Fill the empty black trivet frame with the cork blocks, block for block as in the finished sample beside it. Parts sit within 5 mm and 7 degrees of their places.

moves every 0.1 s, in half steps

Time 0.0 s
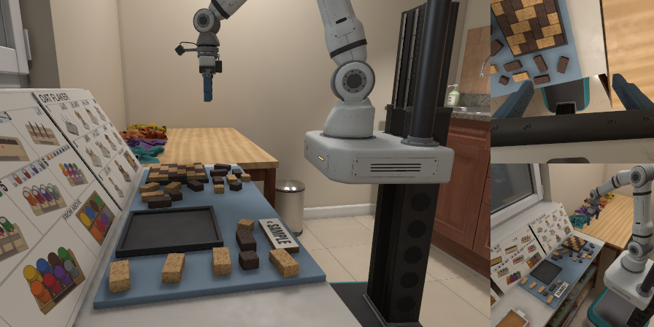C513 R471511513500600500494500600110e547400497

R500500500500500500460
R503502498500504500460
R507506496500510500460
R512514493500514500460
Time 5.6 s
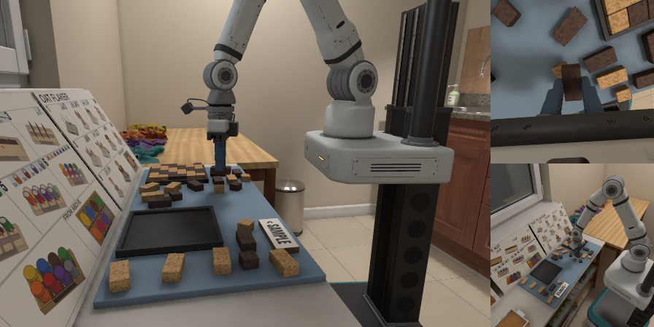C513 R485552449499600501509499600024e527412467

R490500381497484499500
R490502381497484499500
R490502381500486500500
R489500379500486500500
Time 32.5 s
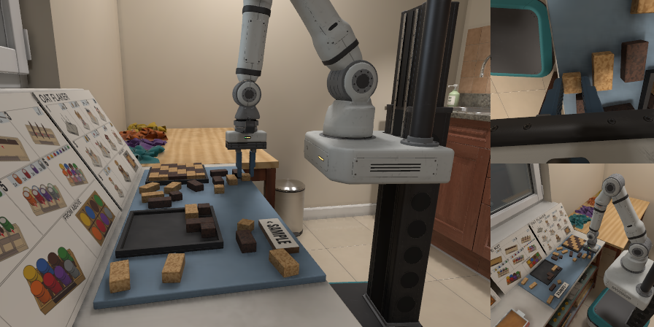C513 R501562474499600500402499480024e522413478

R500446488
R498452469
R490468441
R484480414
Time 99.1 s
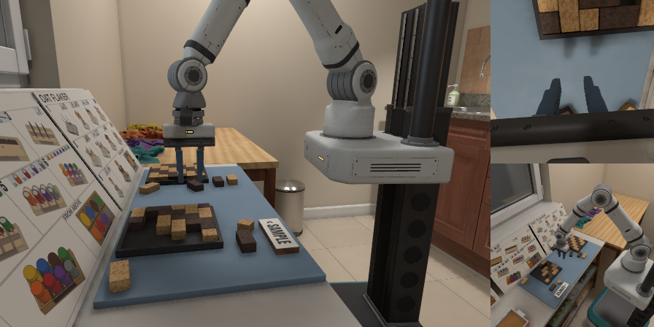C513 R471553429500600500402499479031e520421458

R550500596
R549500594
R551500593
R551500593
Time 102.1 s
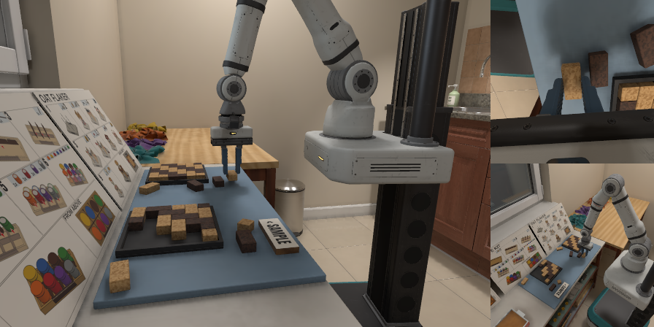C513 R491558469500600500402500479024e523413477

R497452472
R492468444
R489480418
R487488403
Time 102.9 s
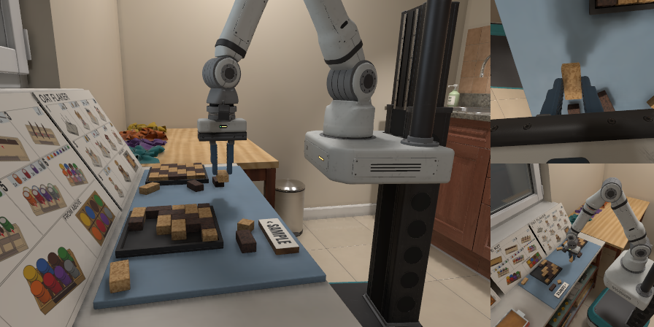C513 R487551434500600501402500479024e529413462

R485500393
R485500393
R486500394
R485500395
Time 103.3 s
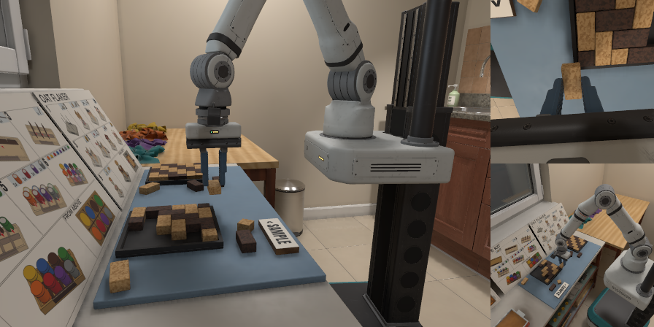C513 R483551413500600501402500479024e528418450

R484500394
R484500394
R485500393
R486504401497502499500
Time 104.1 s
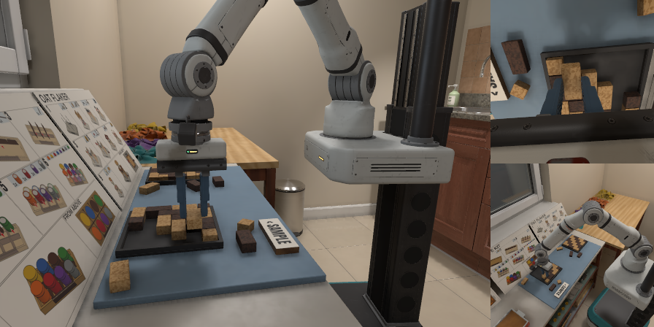C513 R478555379500600500402500480024e526434432

hold
hold
hold
hold
R501506502
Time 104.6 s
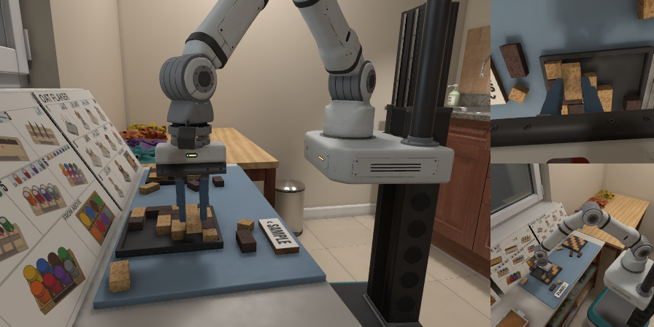C513 R478556379500600499402500480024e525435431

R501512502
R501518502500498500500
R500518500
R500516500
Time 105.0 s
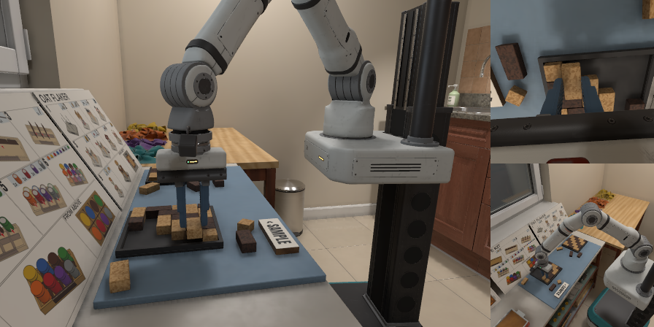C513 R478559379500600499402500479024e524437430

R500512500
hold
hold
hold
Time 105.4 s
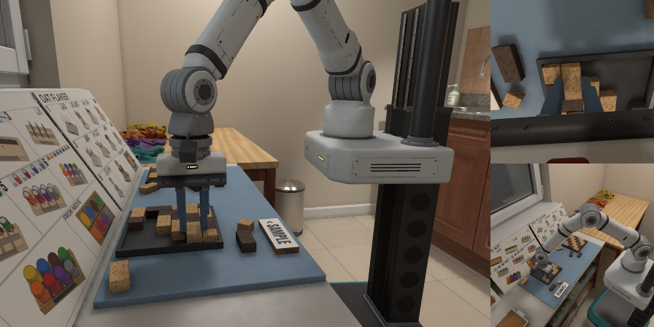C513 R478560379500600499402500479024e524438430

R500500500500500500510
R500500500500500500507
hold
hold
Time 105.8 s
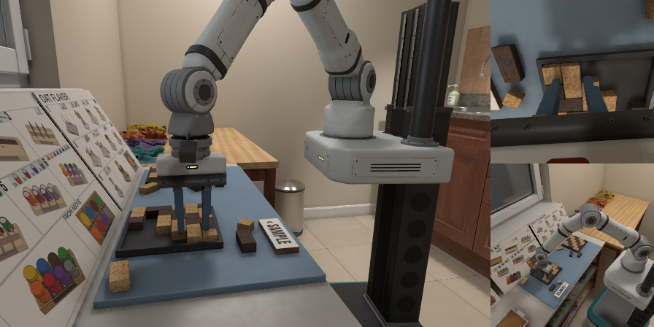C513 R478560379500600499402500479031e524438430

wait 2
R500486500
R505472501
R531472501
R560486499
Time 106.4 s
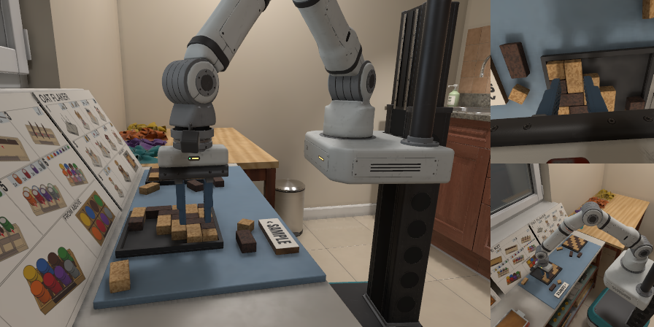C513 R480557379500600499402500479031e526435431

R588498499501498502500
R596506501
R579514500500498500500
R548518499
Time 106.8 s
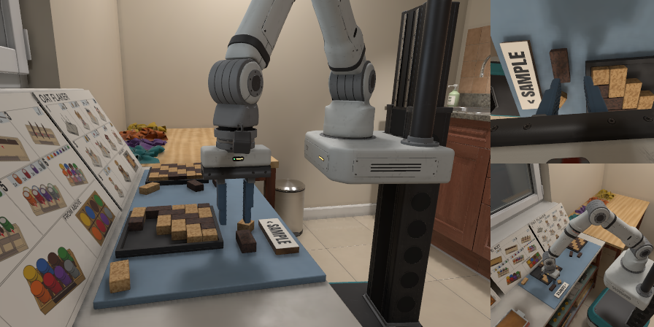C513 R498557379499600499402499478031e535429429

R522516501
hold
hold
hold
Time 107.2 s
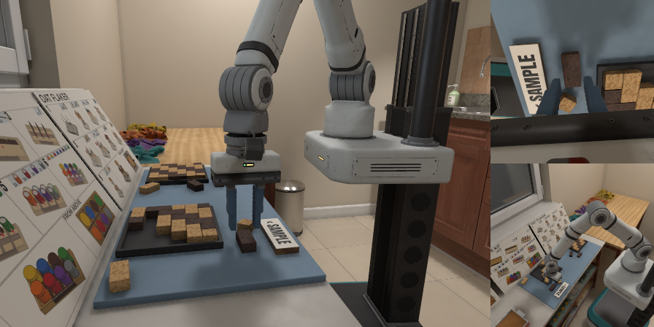C513 R501559379499600499402499478031e536430428

R500510500
R500520500
R500522500
R499514498
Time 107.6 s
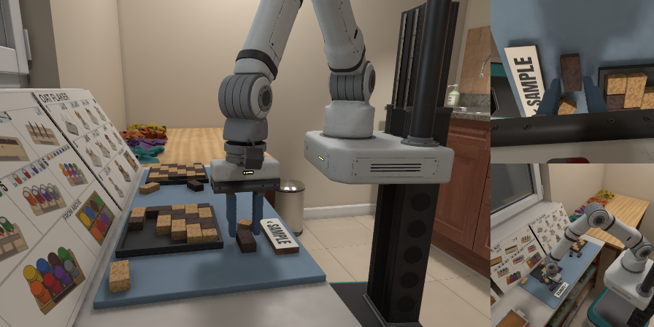C513 R500563379500600499402499478031e535431427

R500508500
hold
R500500500
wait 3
R500500500500500500469
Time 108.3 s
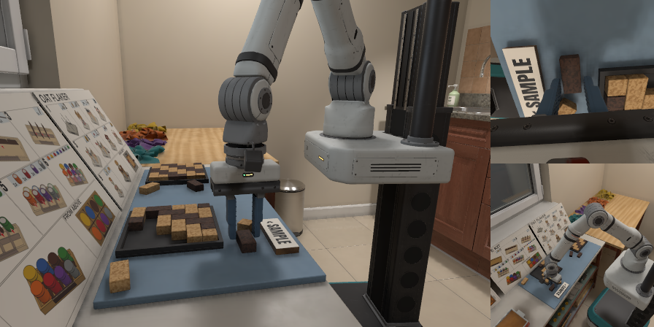C513 R500563379499600499402499478031e534432427

hold
hold
hold
hold
hold
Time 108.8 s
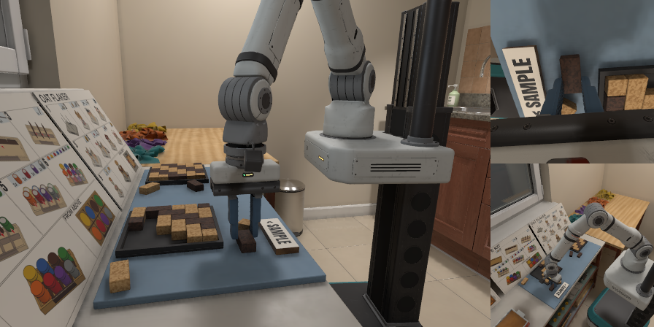C513 R500563379499600499402499478024e534432427

R500486500
R500460500
R497446502500506500500
R490452503502518499500
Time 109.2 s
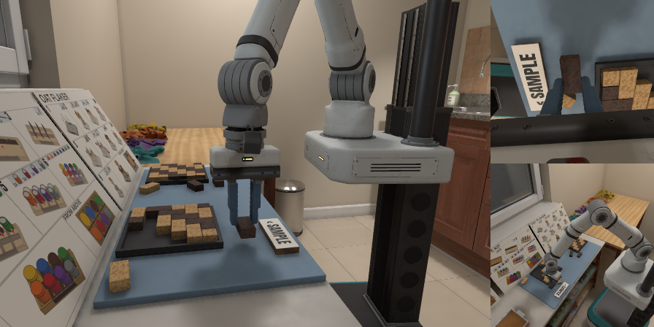C513 R500556379499600499402499481024e536428429

R479468503502530499500
R469478502500536500500
R461486505500540500500
R459494506500540500500
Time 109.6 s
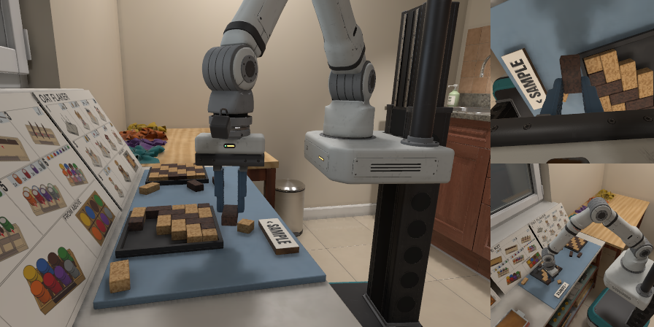C513 R493552380500600500400500507024e535427432

R459500506500540500500
R459500506500540500500
R458500504500540500500
R458500504500540500500
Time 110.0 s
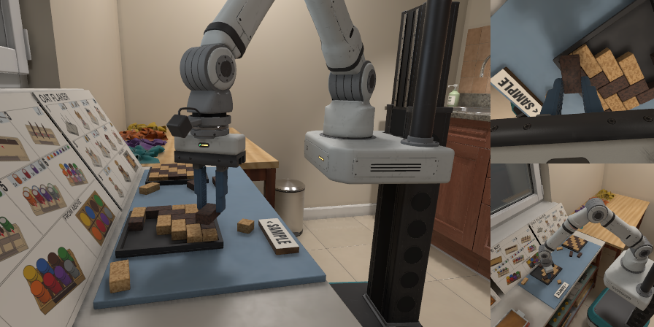C513 R485552381500600500406500534024e530430433

R459500506500538500500
R459500506498538501500
R458500504499540503500
R459500506501540502500
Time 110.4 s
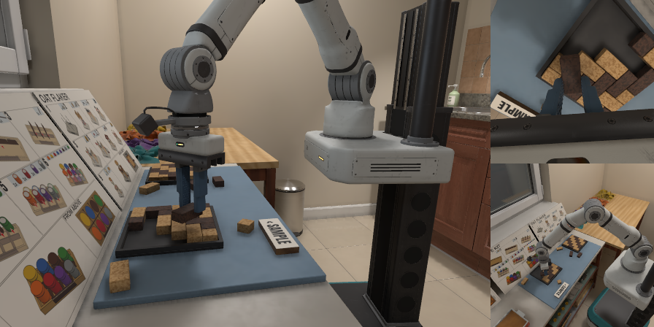C513 R477552382499600500419500559024e526432433

R459500506500540500500
R459500506500540500500
R459500506500540500500
R458500504500540500500
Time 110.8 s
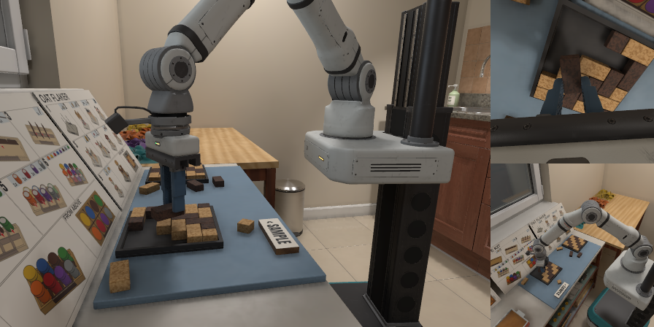C513 R468552383500600500439500579024e522436434

R458500504500540500500
R459500506500540500500
R462504506500538500500
R467508503498538501500
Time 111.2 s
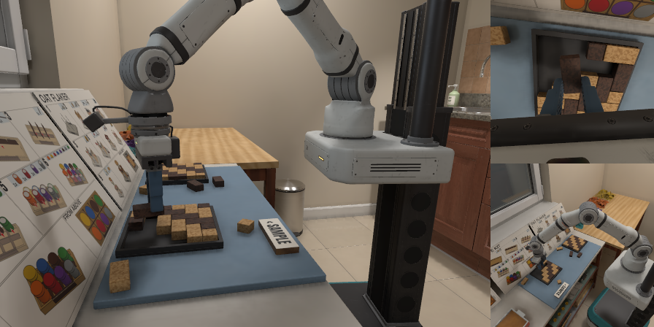C513 R460553384500600500463500593024e517439435

R476516503500534500500
R485522502500528500500
R491520501500516500500
hold
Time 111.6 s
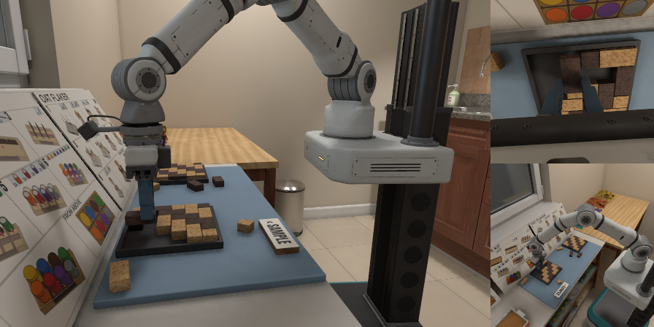C513 R457557384500600500480500598024e514443434

hold
hold
hold
R501504502500502500500
R501512502
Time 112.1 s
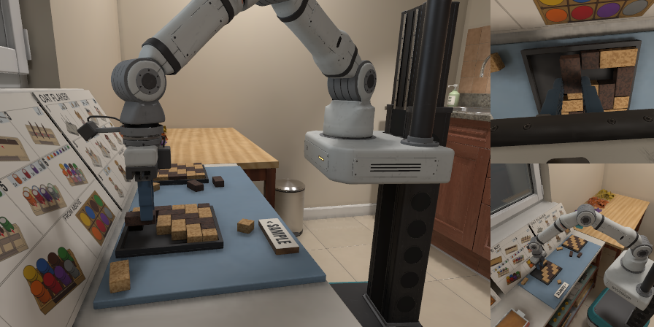C513 R457557384500600500480500598024e514444434

R501520502
R501524502
R501522502
R501516502
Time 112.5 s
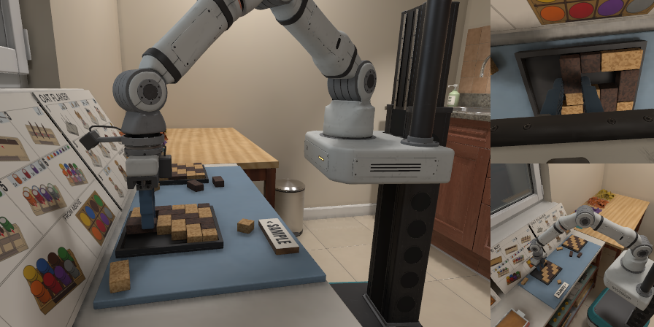C513 R457561385500600500480500598024e513446433

hold
hold
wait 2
R500500500500500500510
R500500500500500500507
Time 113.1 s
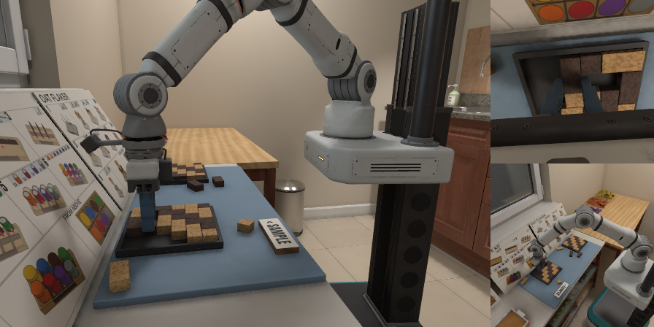C513 R457562385500600500480500598024e513446433

hold
hold
R500496500
R500478500
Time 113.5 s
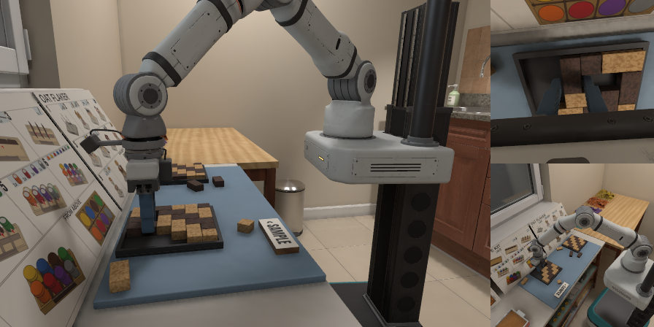C513 R457562385500600500480500598031e513446433

R499460503500498500500
R495458519500488500500
R490470538500478500500
R481480562500470500500
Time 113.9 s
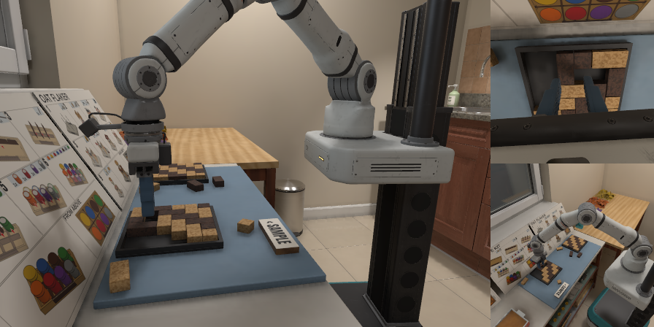C513 R456555388500600500473500596031e514441437

R474486583500466500500
R472492593500464500500
R472496598500464500500
R472500598500464500500
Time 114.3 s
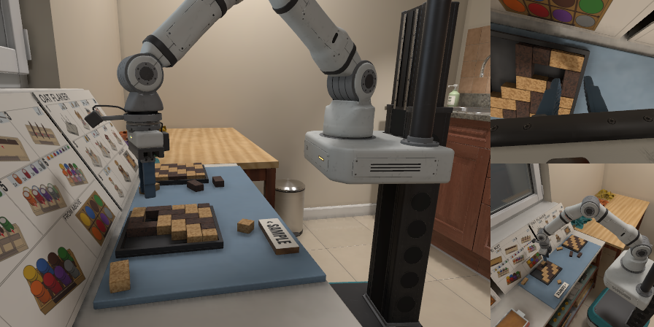C513 R451553406500600499450500587031e512436446

R470500599501464502500
R470500599501464502500
R470500599502464499500
R471500601502464499500
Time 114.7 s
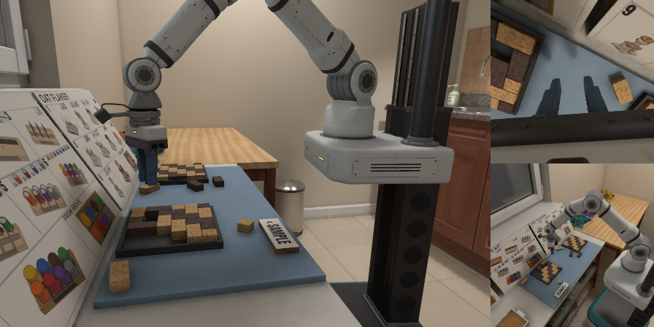C513 R445553426500600499430500571031e508433457

R472502598500464500500
R475510584501464502500
R481518570501466502500
R486528548500472500500
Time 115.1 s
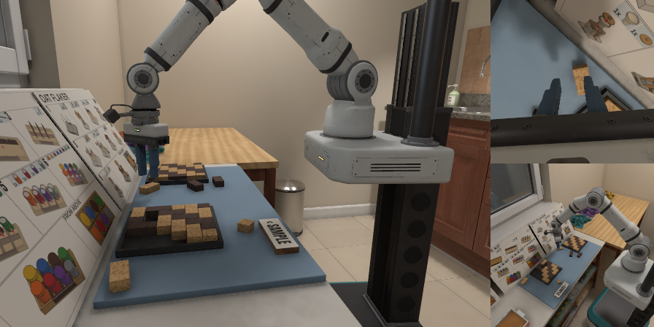C513 R440555444499600500414500551031e505432466

R491530528500480500500
R495520512
R499508503
hold
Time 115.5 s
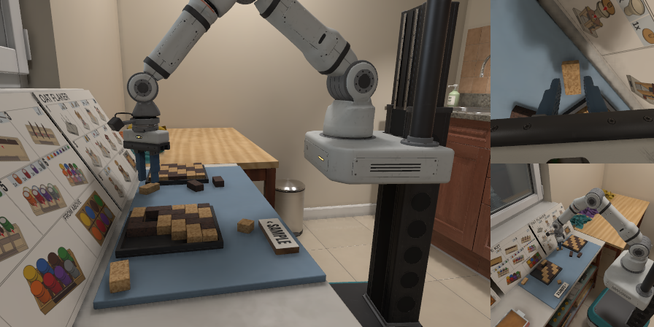C513 R439559448500600500410500543031e502435467

R501500502500500500500
R500500500
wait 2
R502508499
R502516499500498500500
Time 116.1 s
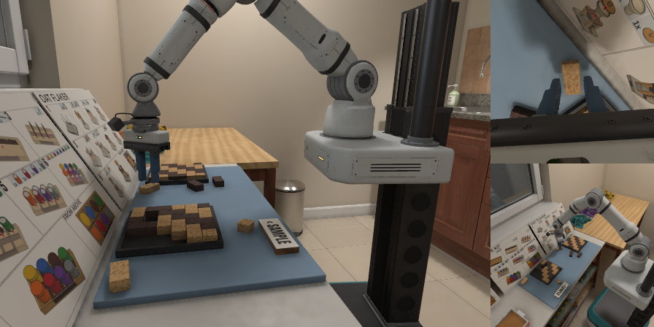C513 R439560448500600500410500543031e502435467

R502518499
R499512498
hold
R500502500
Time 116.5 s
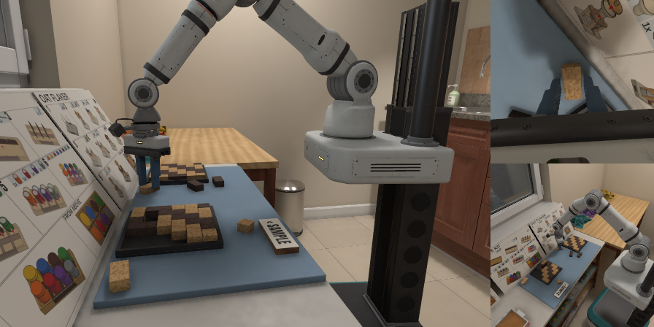C513 R439563448500600500409500542031e501437467

hold
hold
R500500500500500500469
hold
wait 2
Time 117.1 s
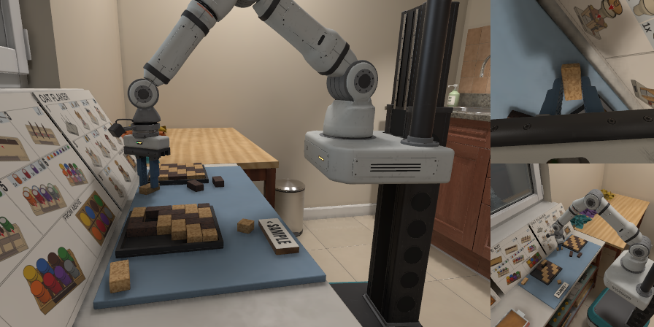C513 R439563448500600500409500542025e501437467

hold
hold
R500486500
R500460500
R504446491500496500500
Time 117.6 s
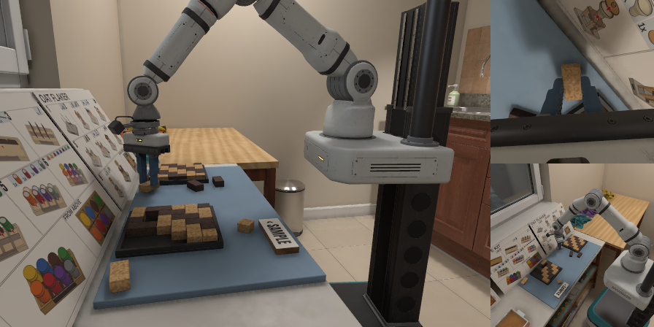C513 R439560448500600500409500542024e502435467

R510450473500486500500
R516468449500478500500
R522478427500474500500
R528486409500472500500
